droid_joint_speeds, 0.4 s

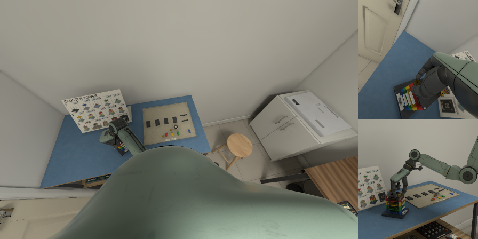R joints -32 12 100 25 -84 -42, 472 361 159, 1 -1 -100, 22 98 0, 12, tips 20 35 149, 21 78 151, 8 52 90, -13 48 79. Torso joints 826. Base. Camera 97 -14 941, 52 -11 -85, -20 -98 0

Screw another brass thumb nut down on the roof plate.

[0.10, 0.43, -0.63, 0.48, -0.65, -1.38, 0.99, 0.000, 0.015, 0.000, 0.003, -0.021, 0.000, 0.000, 0.000, 0.000, 0.000, 0.000, 0.000, 0.000, 0.000, 0.000, 0.000]
